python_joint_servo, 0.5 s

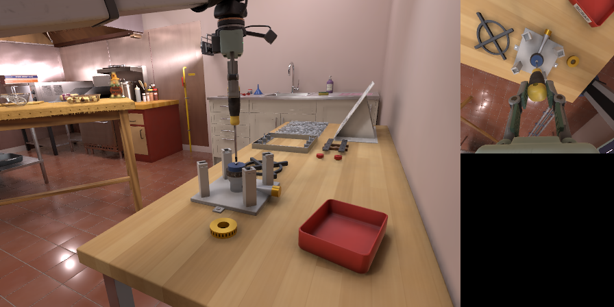R joints 16 103 186 180 0 -103 -131, 823 -228 282, 0 0 -100, -91 -42 0, 32. Torso joints 638. Base. Camera 239 -508 311, 85 44 -28, 44 -90 -4
arm.servo_j([0.287, 1.793, 0.186, 0.180, 0.000, -1.790, -2.290])
arm.gripper.move(0.032)
torso.move(0.638)
base.move(0.000, 0.000, 0.000)

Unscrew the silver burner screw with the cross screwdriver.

arm.servo_j([0.284, 1.793, 0.186, 0.181, 0.003, -1.798, -0.970])
arm.gripper.move(0.000)
